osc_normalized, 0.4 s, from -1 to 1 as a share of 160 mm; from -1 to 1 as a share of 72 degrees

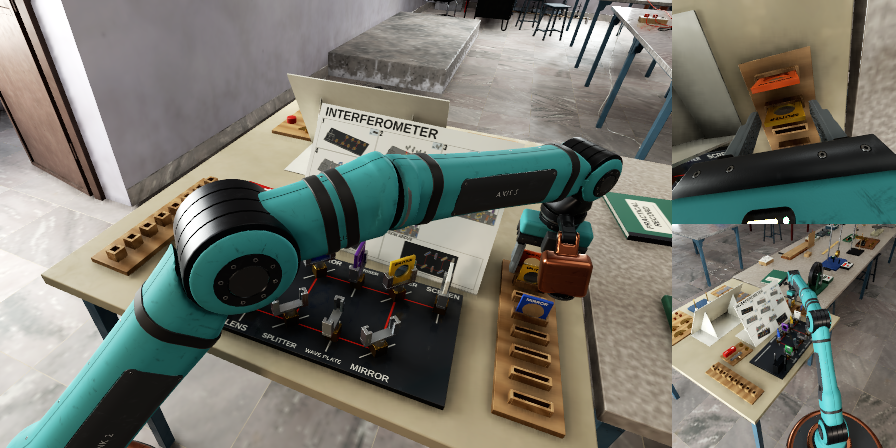R 883 -450 57, 0 0 -100, 29 -96 0, 68. Base. Camera 200 -468 580, 64 47 -61, 61 -79 3

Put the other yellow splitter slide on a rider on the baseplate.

[0.002, -0.003, 0.002, 0.000, 0.000, 0.000, 0.68, 0.000, 0.000, 0.000]
